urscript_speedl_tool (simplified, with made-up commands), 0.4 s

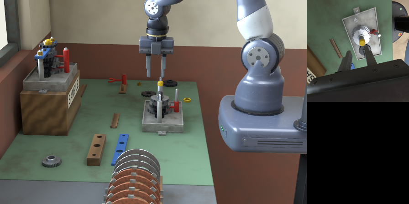R 17 504 1572, -1 100 0, 100 1 -3, 35. Camera 669, 1 36 93, 100 -2 0

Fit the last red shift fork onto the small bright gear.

speedl(in_tool([0.224, -0.089, 0.021, -0.01, 0.02, 0.00]), a=5)
rq_move(174)
